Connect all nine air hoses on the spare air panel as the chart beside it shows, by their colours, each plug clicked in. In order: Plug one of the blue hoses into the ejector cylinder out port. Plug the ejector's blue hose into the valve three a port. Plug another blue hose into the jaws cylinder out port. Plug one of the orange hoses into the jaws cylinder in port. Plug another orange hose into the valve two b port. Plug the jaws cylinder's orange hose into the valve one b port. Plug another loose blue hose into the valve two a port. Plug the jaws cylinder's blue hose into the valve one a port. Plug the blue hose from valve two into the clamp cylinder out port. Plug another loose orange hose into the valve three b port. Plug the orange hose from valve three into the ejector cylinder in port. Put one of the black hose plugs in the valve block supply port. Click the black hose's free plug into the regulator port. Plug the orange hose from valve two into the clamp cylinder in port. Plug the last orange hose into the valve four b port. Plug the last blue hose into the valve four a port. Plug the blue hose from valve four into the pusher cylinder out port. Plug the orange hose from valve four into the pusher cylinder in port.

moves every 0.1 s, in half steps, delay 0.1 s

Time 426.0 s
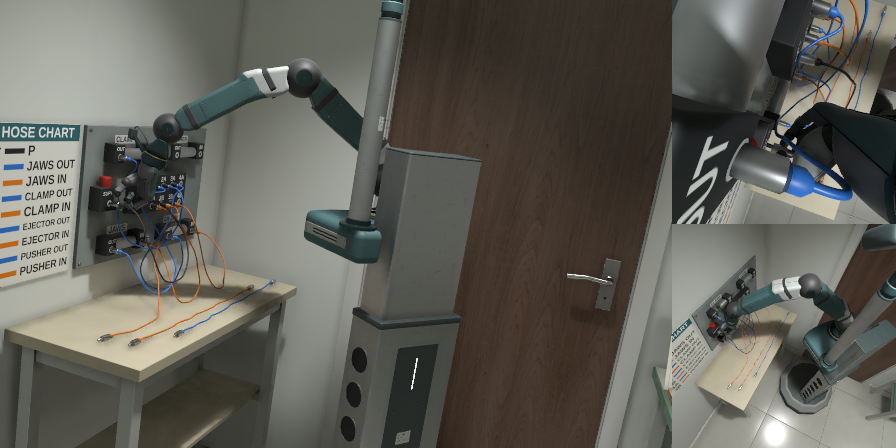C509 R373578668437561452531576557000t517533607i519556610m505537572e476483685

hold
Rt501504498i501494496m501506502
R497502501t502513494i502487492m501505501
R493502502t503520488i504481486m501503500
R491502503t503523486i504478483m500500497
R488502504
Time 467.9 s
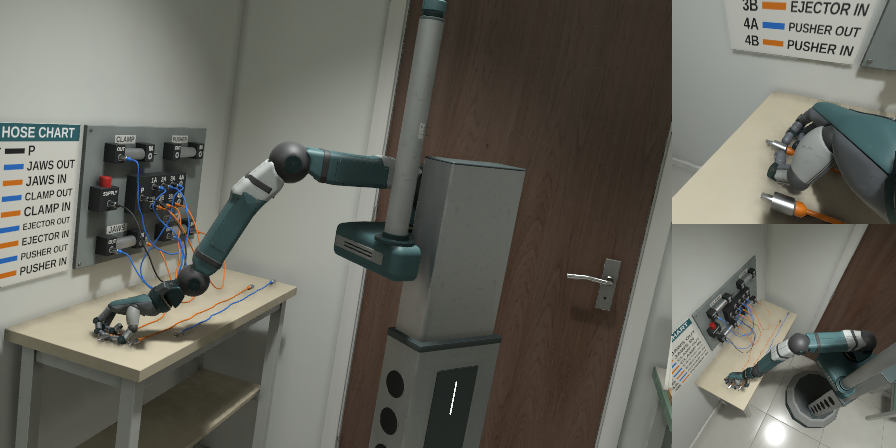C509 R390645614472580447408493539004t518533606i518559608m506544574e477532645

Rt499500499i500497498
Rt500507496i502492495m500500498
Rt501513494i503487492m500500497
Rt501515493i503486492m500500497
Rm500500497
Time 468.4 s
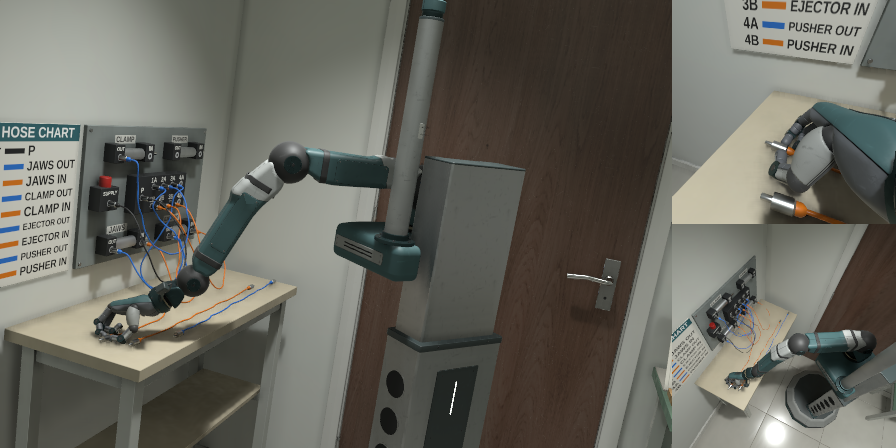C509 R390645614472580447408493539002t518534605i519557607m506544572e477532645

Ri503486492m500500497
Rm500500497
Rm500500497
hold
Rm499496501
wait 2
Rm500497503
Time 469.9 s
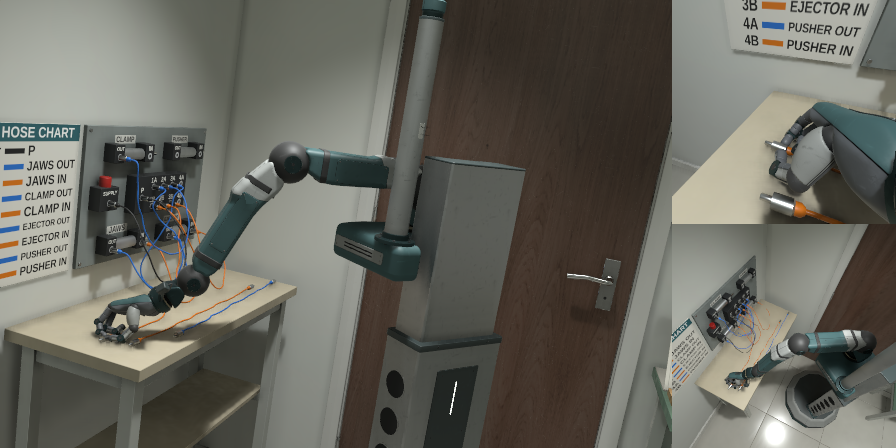C509 R390645615472580447408493539000t518534606i519556608m506536573e477532645

R515480499
R523462499
R533446503500500500500
R542432512495506496500
R550420521489512490500
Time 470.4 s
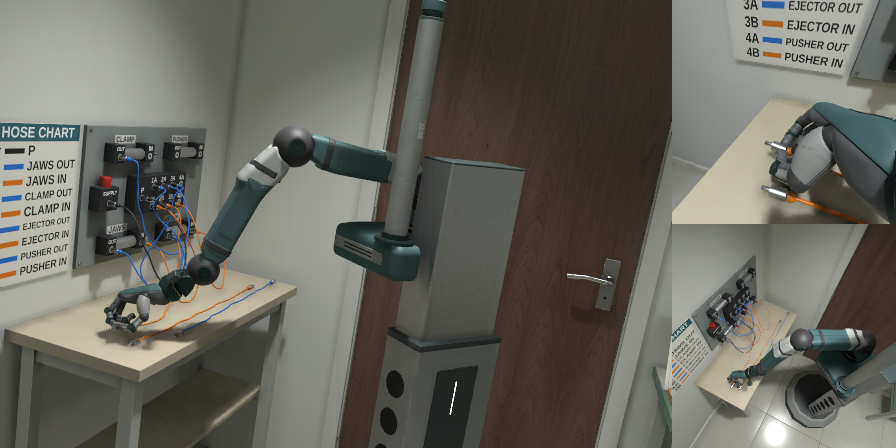C509 R398634616472579446409495540000t518534606i518557608m506536573e480517645

R553416530484518484500
R552416539482522484500
R550418544482524484500
R547420549484524484500
R545420553484526484500
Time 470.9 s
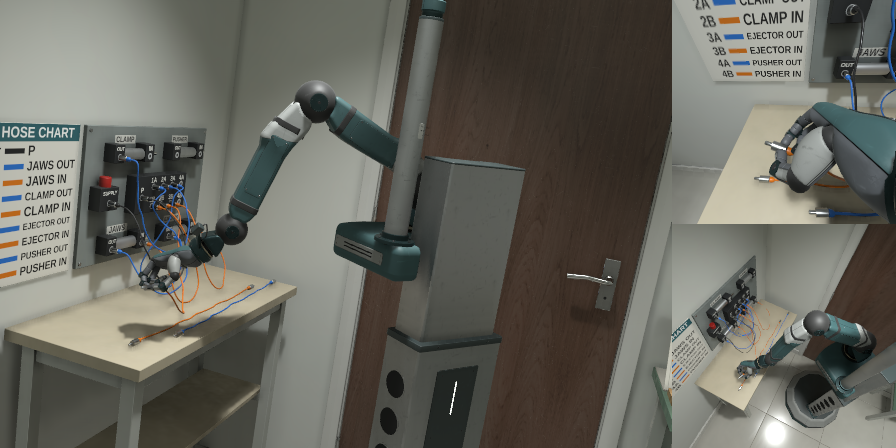C509 R411611627471574440419514557000t518534606i518557608m506536573e490491651

R542422556482528484500
R538424561484530484500
R534426562484530484500
R530428563484530486500
R526430566485530487500
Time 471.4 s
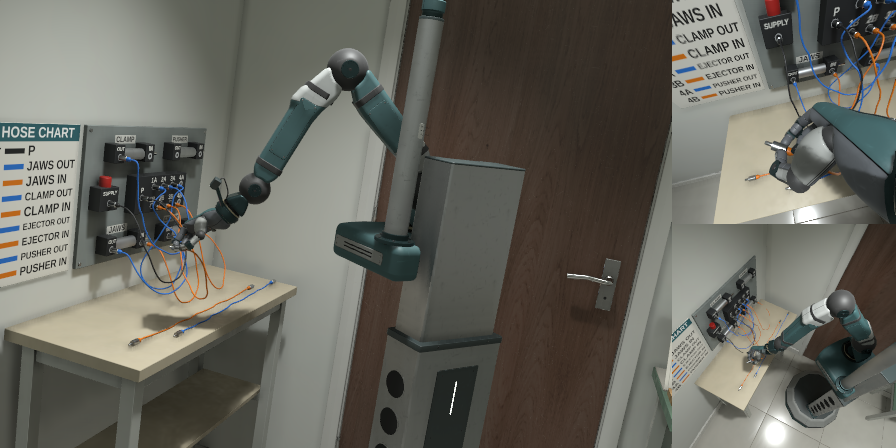C509 R421590643463569438441534573000t518534606i518557608m506536573e507471660

R522432566485530487500
R518434567485532487500
R512436570487532489500
R508438570487532489500
R502440570487534489500
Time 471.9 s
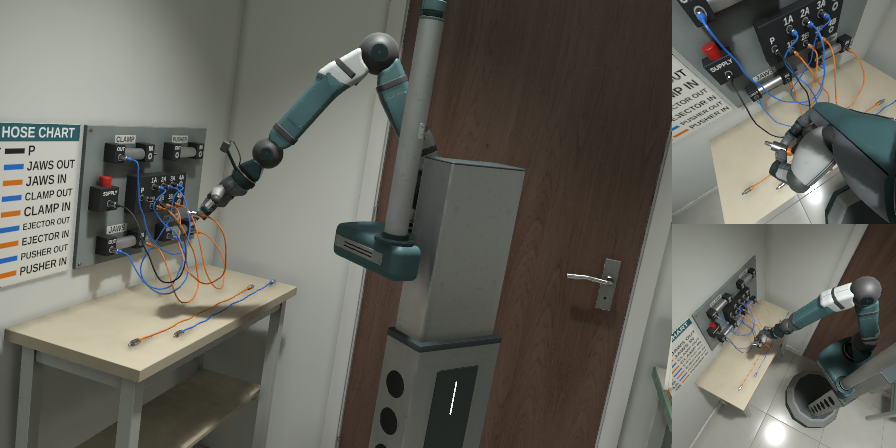C509 R425572661452565441469550581000t518534606i518557608m506536573e522461666

R495442572487534489500
R488444574489532490500
R480446573488532492500
R469452574488534492500
R459456573486534491500
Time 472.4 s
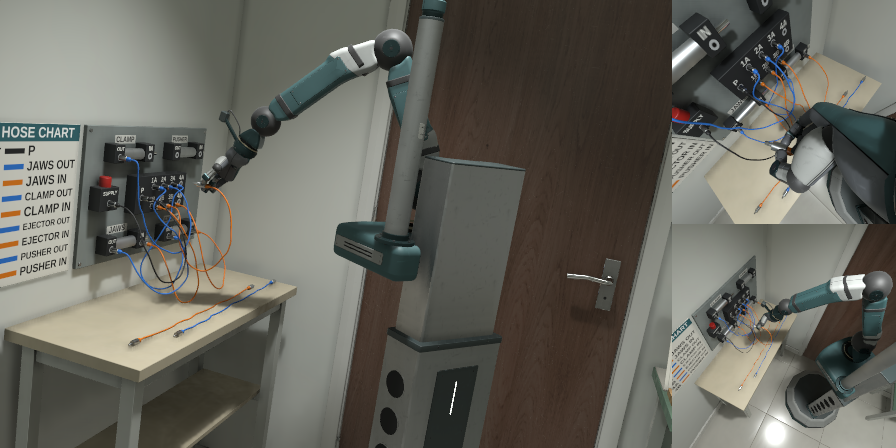C509 R420557680440563450499561579000t518534606i518557608m506536573e527459670

R442460571486532491500
R431468568488530492500
R425478559490526492500
R425484549491520495500
R435492535494512498500
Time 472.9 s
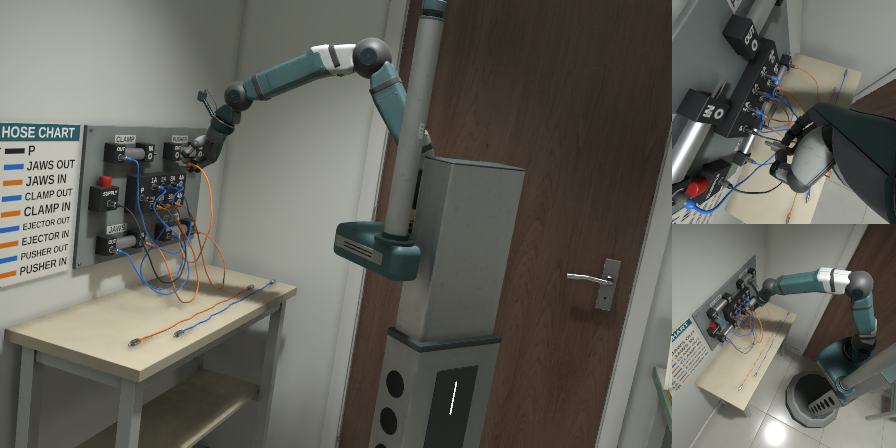C509 R401550697433563460524569569000t518534606i518557608m506536573e513467676

R454496523497506501500
R477498511499502502500
hold
hold
hold
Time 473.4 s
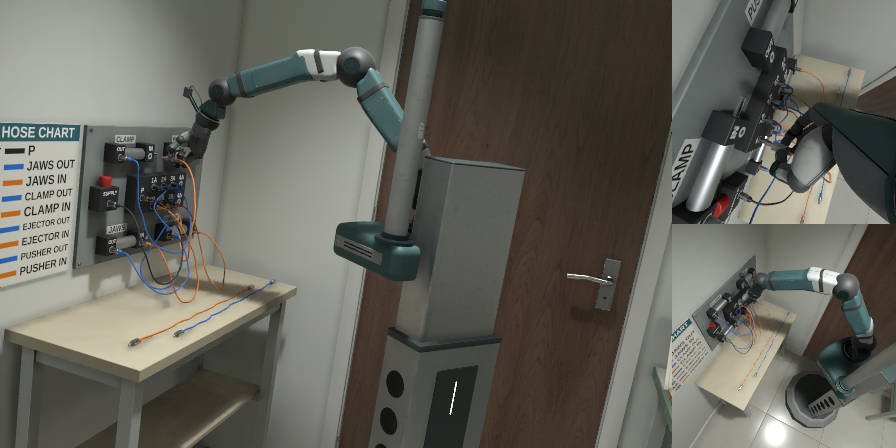C509 R395549700432563461526569567000t518534606i518557608m506536573e508472678

hold
hold
R488500504
R476502509499500497500
R468504513499500496500
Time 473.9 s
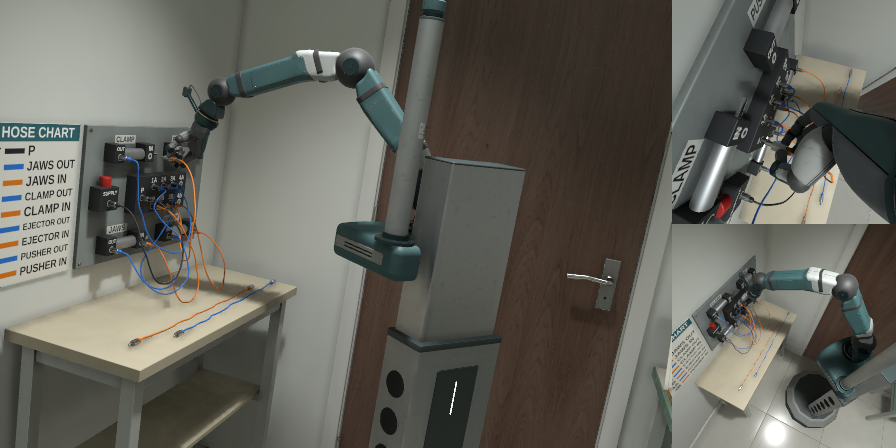C509 R393549701433563461526569567000t518534606i518557608m506536573e505474678

R468502513
R476500509
R485500506500500500500
R492500504
R492498504
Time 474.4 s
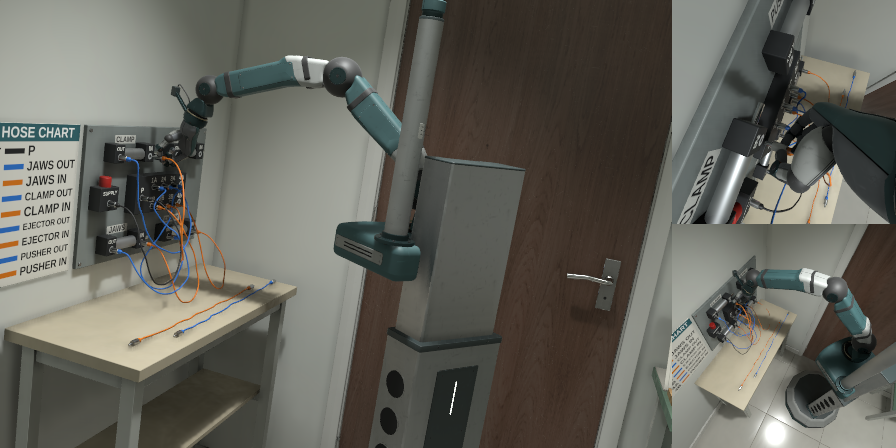C509 R387550703434564461527569567000t518534606i518557608m506536573e500479680

R495500503
R495500503
R495500503
R495500503
hold
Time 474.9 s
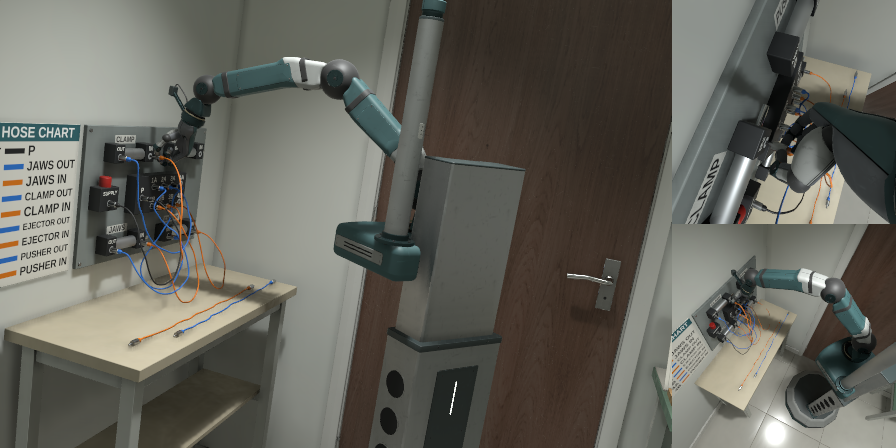C509 R385550703434564461527569567000t518534606i518557608m506536573e499480680

hold
Rt500503499i501496498m501507501
R496500501t501511495i502489494m501506500
R493500502t502519490i504483489m500504498
R491500501t503521487i505480486m500500497
R489500503m500500497
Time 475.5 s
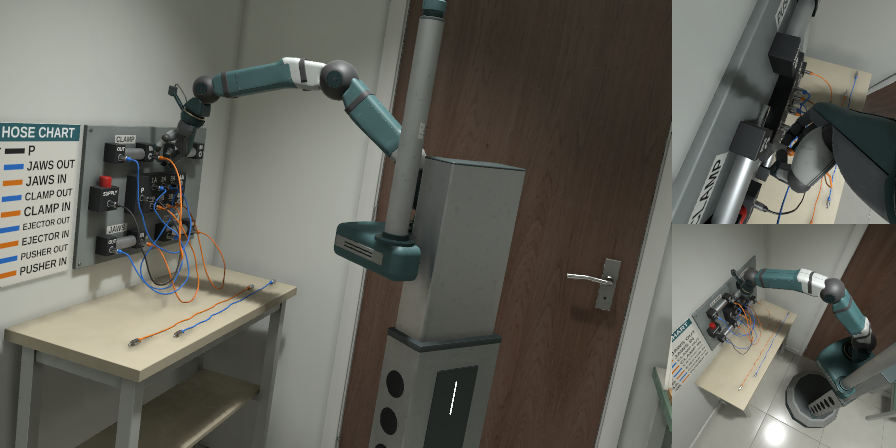C509 R385550704434564461527569567000t517535606i518557608m507542573e498481681

R486500504m500500497
Rm500500497
Rm500500497
R496500499
R501500498t504520488m500500497
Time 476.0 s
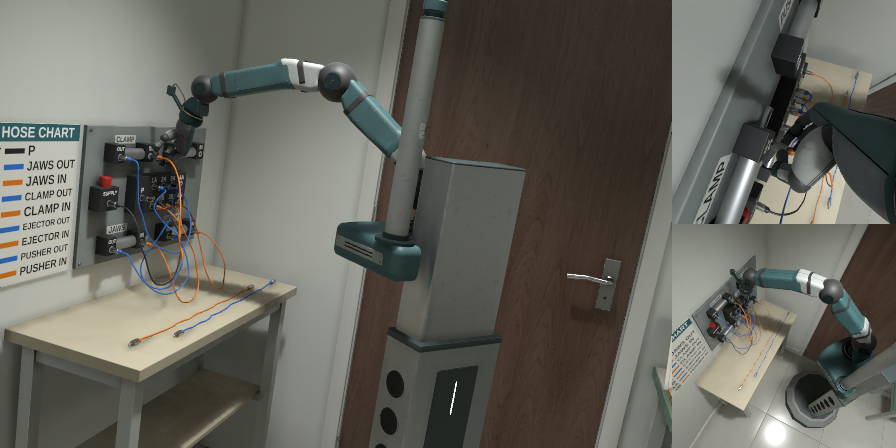C509 R384550704434564461527569567000t517535606i518557608m506541568e498482681

hold
Rt503519489i504481487m500501498
Rt503515491i504485490m500501498
Rt502511494i502488493m500501498
Rt502507497i502492496
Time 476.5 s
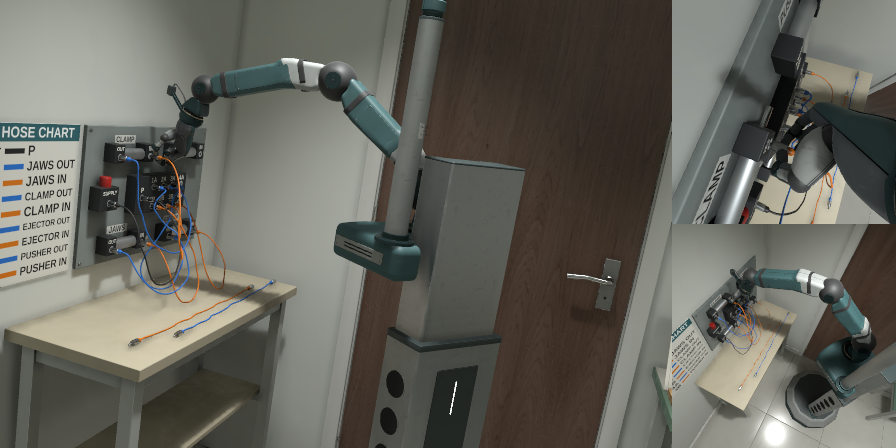C509 R384550704434564461527569567000t517535606i518557608m506542564e498482681

Rt500503499i500497499m500500501
Rt500499500i500501500
Rt499497501i499503500
Rt500496500i500504499
hold
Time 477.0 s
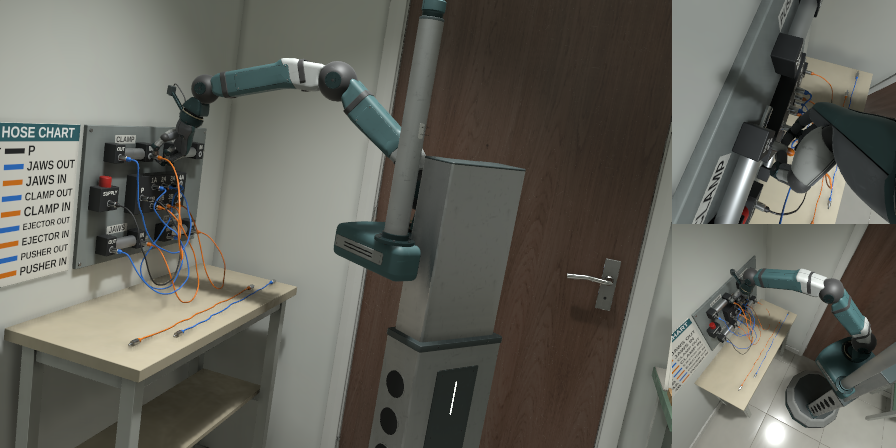C509 R384550704434564461527569567004t517533607i518560609m506543565e498482681

Rt500500499
Ri500502500m500500504
Rt501501500m500500506
Ri500501500m500500506
R502500501m500501505
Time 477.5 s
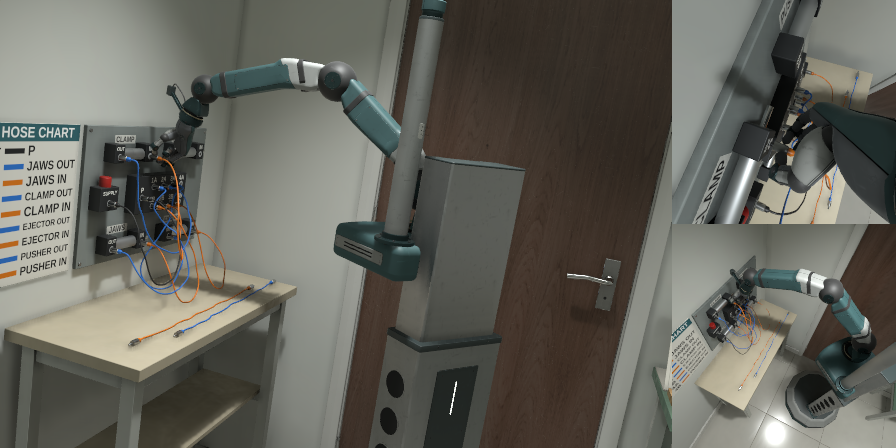C509 R384550704434564461527569567006t517532606i518563608m506542570e498482681

R507500498m500501504
R512500496
R516502497
R514500496
R509500499i500499500
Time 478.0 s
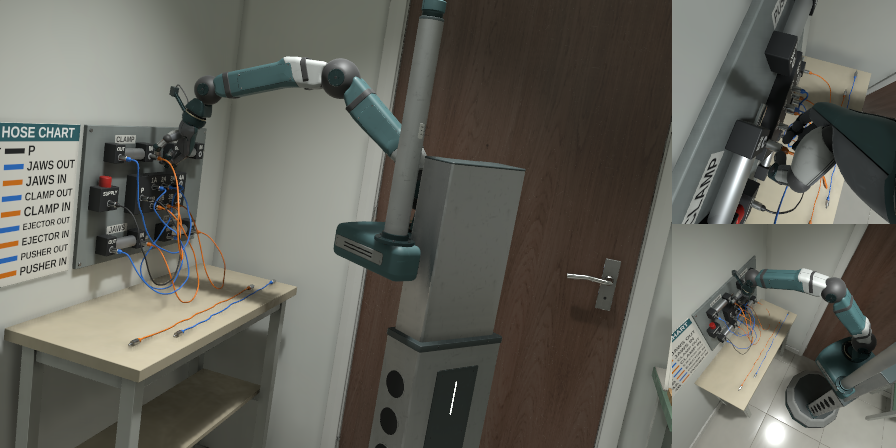C509 R387550703434564461527569567007t518531606i518563608m506543574e500479680

hold
hold
R500500500
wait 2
R501500498t500505500i500495500
R499500497
Ri501495500
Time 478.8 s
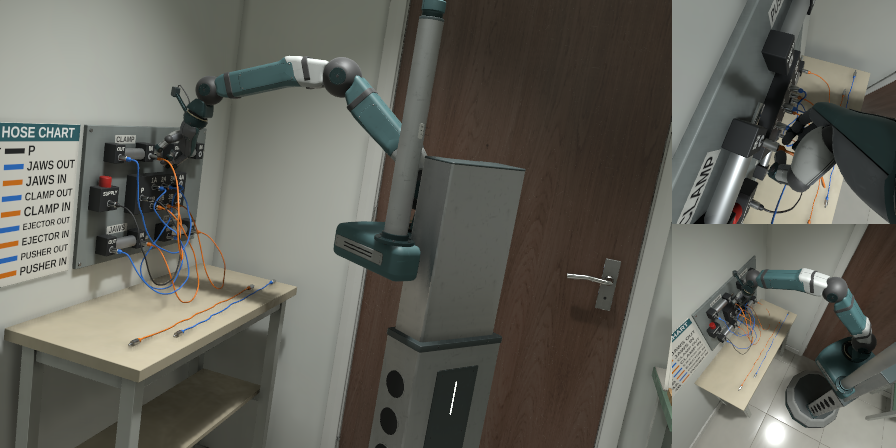C509 R387550703434564461527569567002t518535606i518559608m506543574e500479680

Rt500501500i501495500
Rt500499499i500498499
R497498501t501503497i501496497m500500498
Rt501507495i501493495m500500497
R495498503t501507496i501494496m500500497
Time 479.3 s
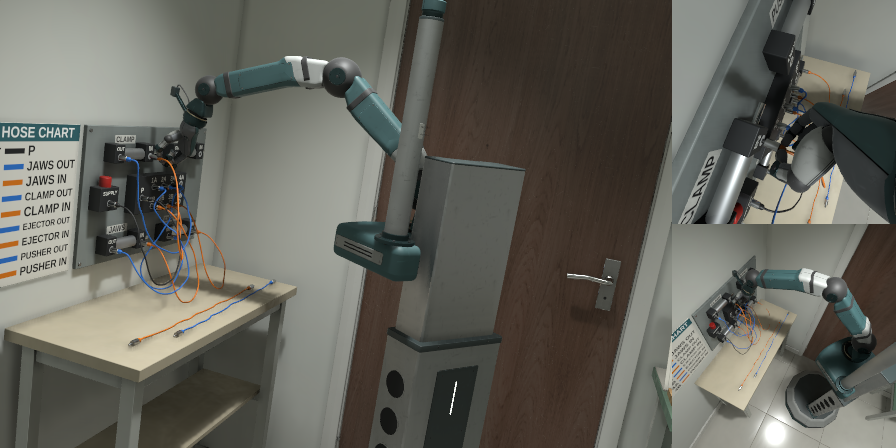C509 R387550703434564461527569567000t518535606i519557607m507543572e500479680

R492498504i501493496m500500497
R492498506t501507496m500500497
Rm500500497
Rm500500497
hold
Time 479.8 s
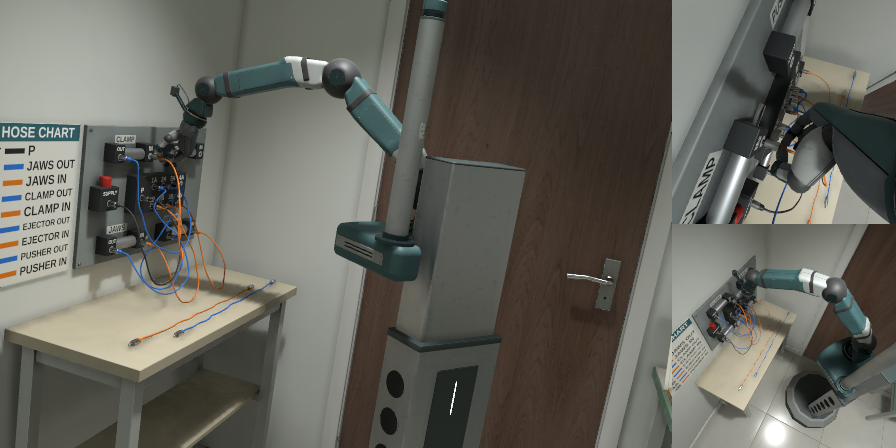C509 R387550703434564461527569567000t517535605i518557607m507543568e500479680

Ri502492496m500500497
Rt502509496i502490495m500500497
R489498503t502514492i503486491
R486498504t502515492i503485490m500501498
R484498503
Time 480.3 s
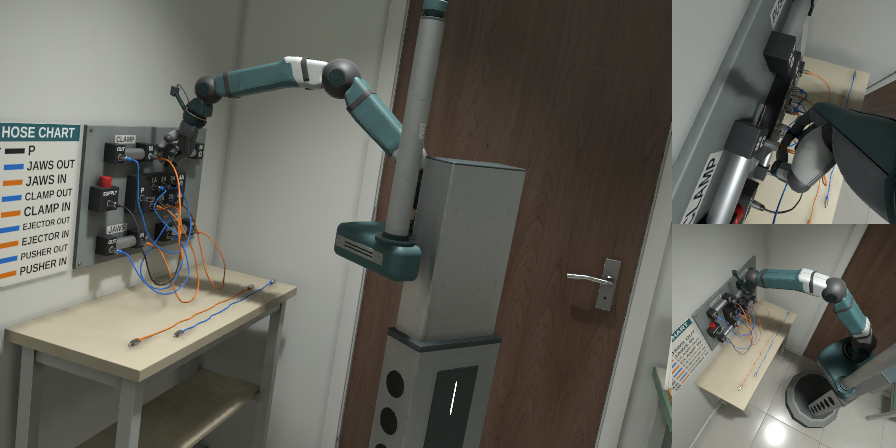C509 R386550703434564461527569567000t517535605i518557607m507544564e499480680

R482498504m500501499
R477498505
R482500504500500500500
R486498504
R491500503
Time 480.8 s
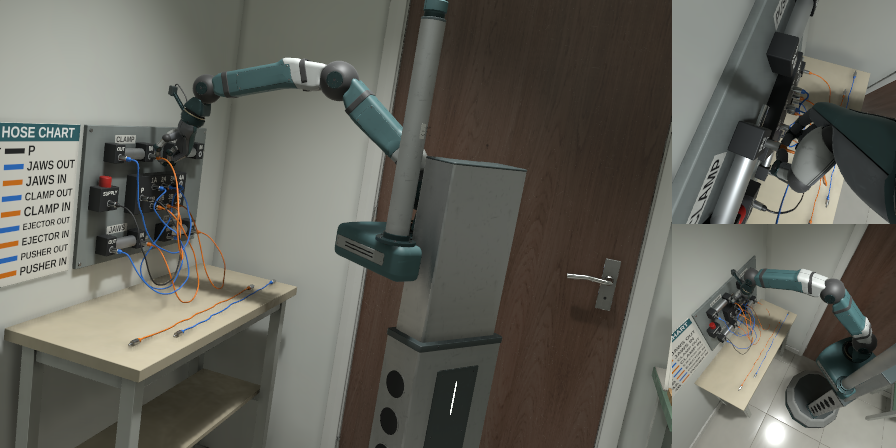C509 R385550703434564461528569567001t517535606i518557607m507545563e498481681

hold
hold
R500500500t502514492i503486491
R507500498t502512493i503487492
R508500496t501510494i502489494
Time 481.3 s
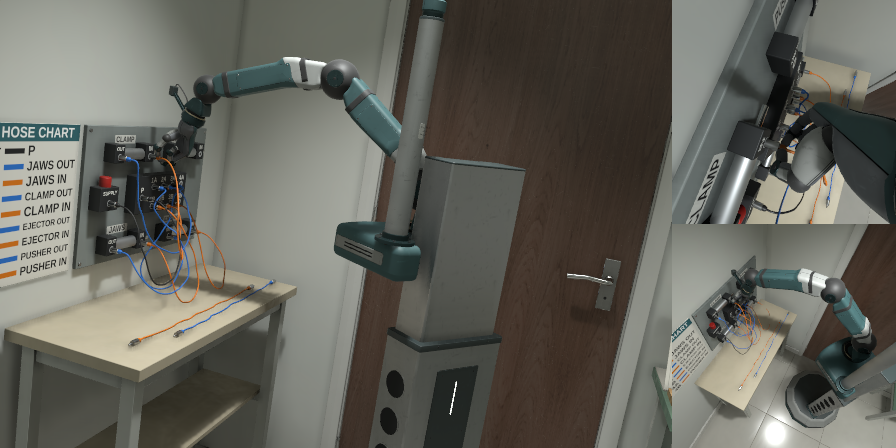C509 R386550703434564461527569567001t518535606i519557607m507545563e500480680

Rt501509495i502491495
hold
hold
Rt500510495i501490495
R499498502t500512494i501489494
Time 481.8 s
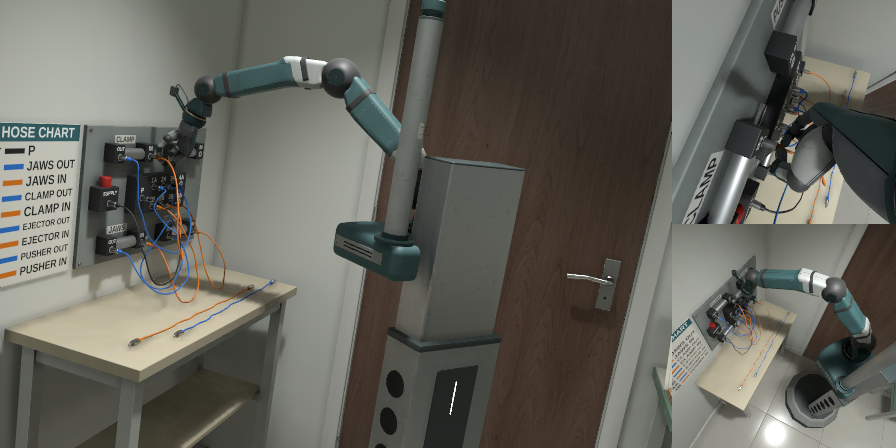C509 R386550703434564461527569567000t518535606i519556607m507545563e500479680

R492498504t501516491i503485491
R483498507t500513493i502488493
R477496507t501514492i500487491
R475498506t503515491i502485490
R473498506t504516490i503483489
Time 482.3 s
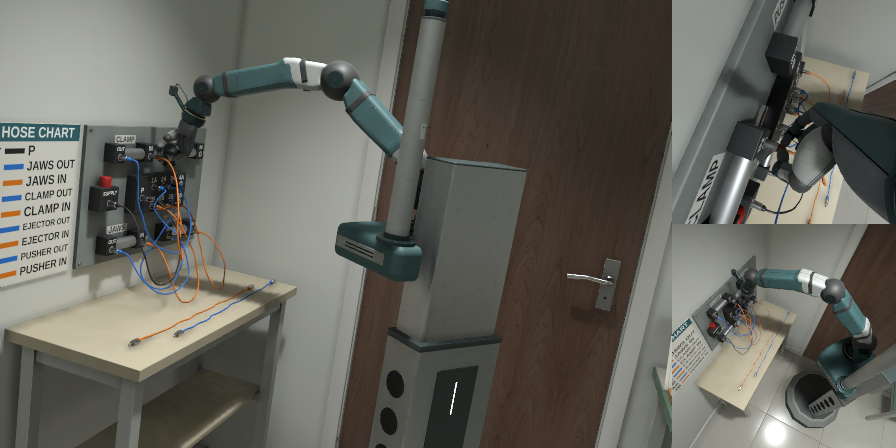C509 R386550704434565461528569567000t515536606i518557607m507545563e498482681

R472496503i504483490
hold
R471496505
R471500505
R471502505
hold
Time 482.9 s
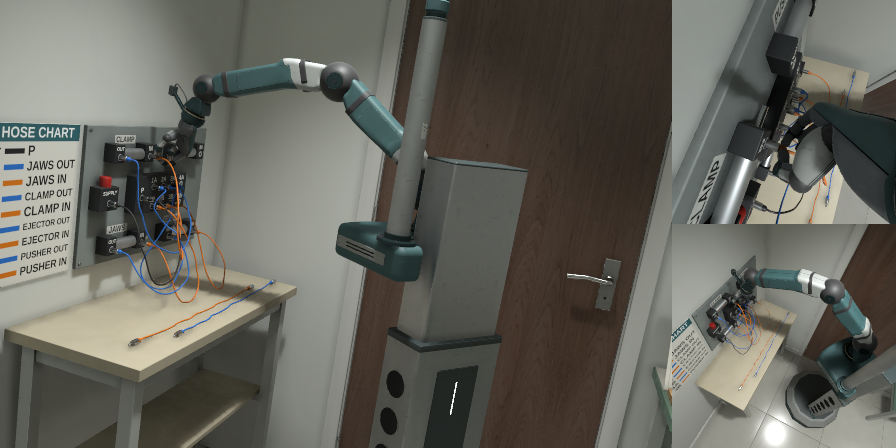C509 R386550704434564461528569567000t515536605i518557607m507545563e498482681

hold
R472502508
R473502510
R473498510
R472496509
R472498508
R475500504
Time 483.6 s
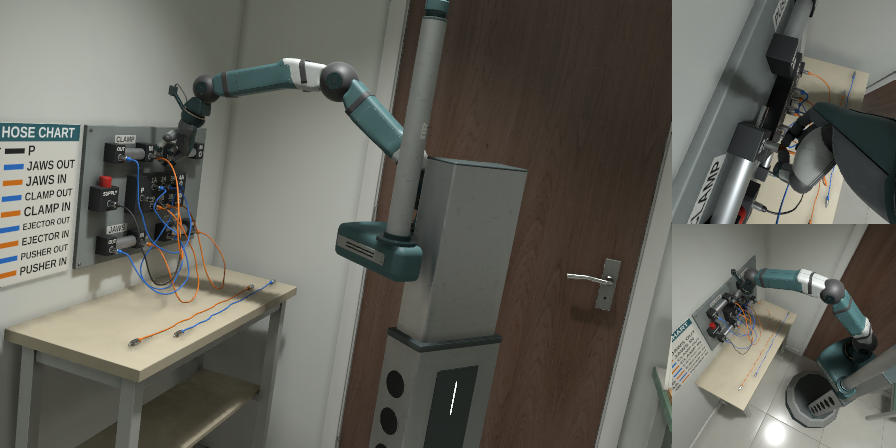C509 R386550704434565461529569567000t515536605i518557608m507545563e498482681

R478500503
R480500502
R482500502
hold
hold
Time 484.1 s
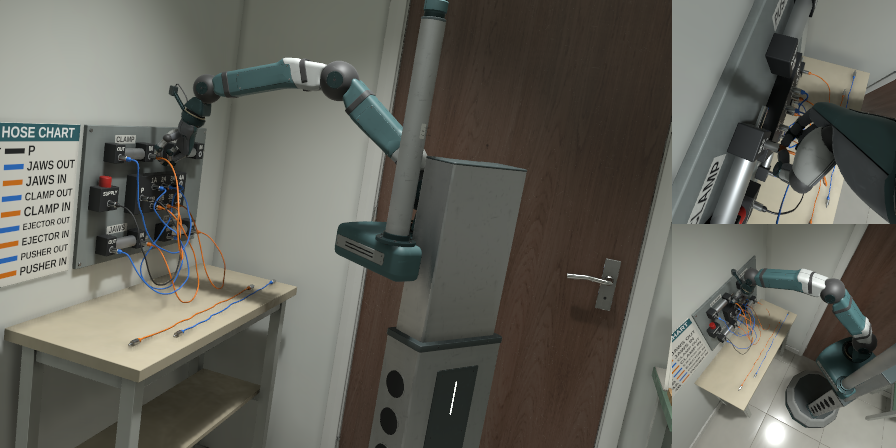C509 R386550704434564461528569567000t515536606i518557608m507545563e498481681

R489500503t503509496i502491495
R493500502t500499500i500499500
R496500501t500498500i500502500
Rt500495501i500504500
R501502498i499504500
R506502496t500497500
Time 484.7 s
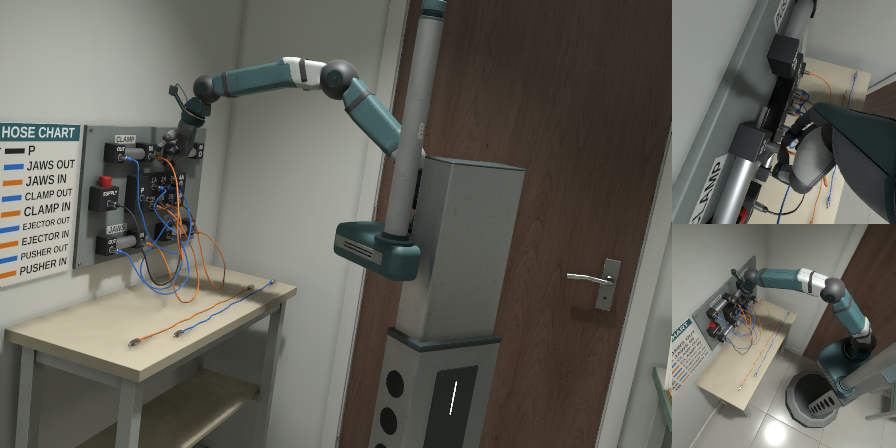C509 R385550704434564461528569567005t514533606i518559608m507545563e499480681

R508500496t501500500i499503500m500499504
R508500496t502500500i500502500m500500506
R505502497m500500506
Rt502500500m500500506
Rm500499505
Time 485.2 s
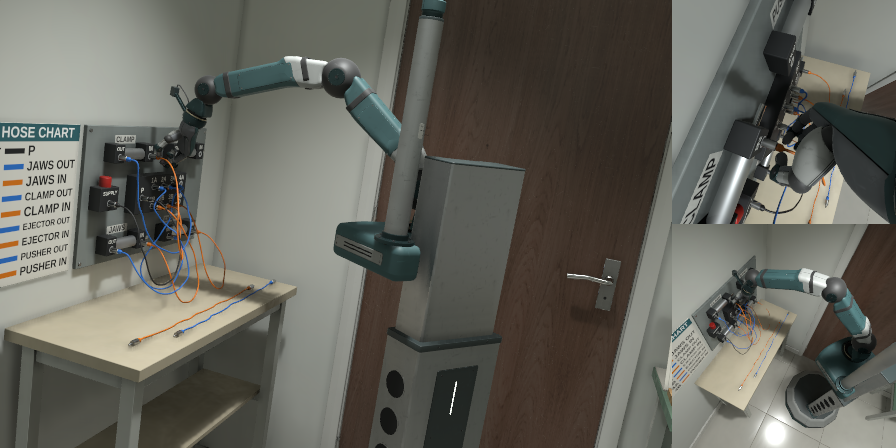C509 R387550703434564461527569567008t516531606i518563608m507544569e500479680

hold
Rm500500502
hold
hold
R497500501
R495500503
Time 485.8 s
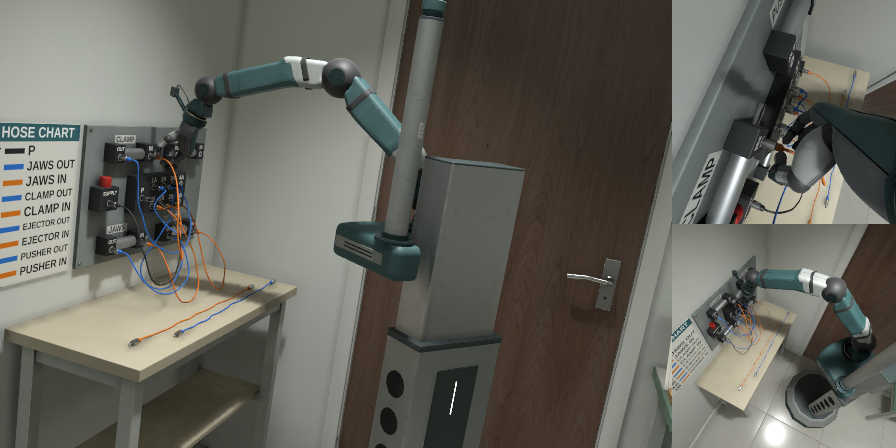C509 R386550703434564461527569567007t517531606i518563608m507544574e500479680

hold
hold
hold
R500498500
R497498501
R497500501
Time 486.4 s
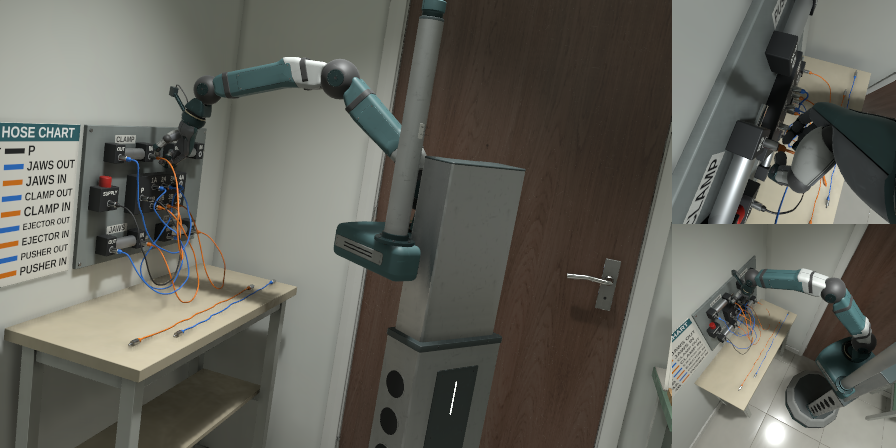C509 R386550703434564461527569567007t517531606i518563608m507544574e499480680

hold
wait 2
Rt500505500i500495500
hold
Ri500495500
Rt501498500i501495500
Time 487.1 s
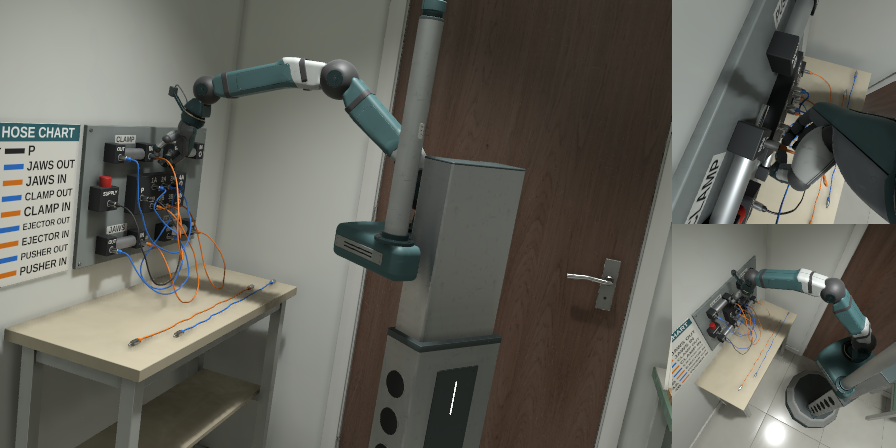C509 R385550703434564461527569567002t517534607i518558608m507544574e499480680

Ri501495500
Rt501501498i501497498
R501500498t501507496i501496496m500500497
Rt501510495i501493495
Rm500500497
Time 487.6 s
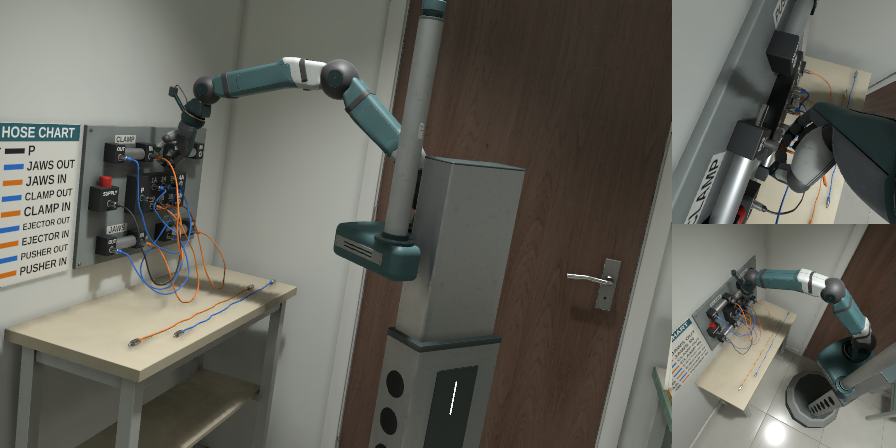C509 R385550703434564461527569567001t518534606i519556608m507544572e499480680

Rt500510496i501491495m500500497
Rt500508496i502492496m500500497
Rt500505498i501495498m500500497
R499498502t500504498i501496498m500500497
R497496503m500500497
